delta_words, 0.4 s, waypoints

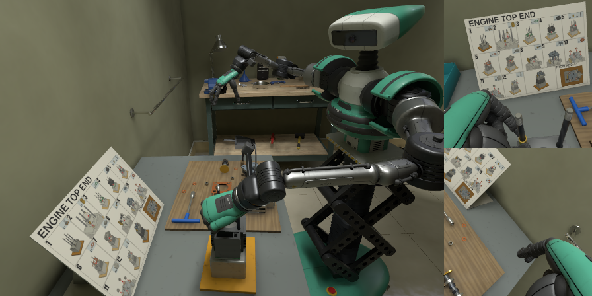R 5 325 1126, 0 100 -1, -95 -1 -30, 96, tips 15 -13 123, 23 104 125, 6 106 125, -10 40 66, -22 39 59. L -31 453 514, -5 88 48, 99 -3 16, 1, tips 16 -35 124, 16 -58 126, 7 -44 69, -10 -41 61, -22 -40 55. Base. Camera 646, -2 44 90, 100 4 0

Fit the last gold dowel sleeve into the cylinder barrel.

R right 0t500500500i500501500r500500500l501500499 L right 1 down 20 tipaway 0 close 1t500498499i500505499m500500500r500501500l501500500 B500500500
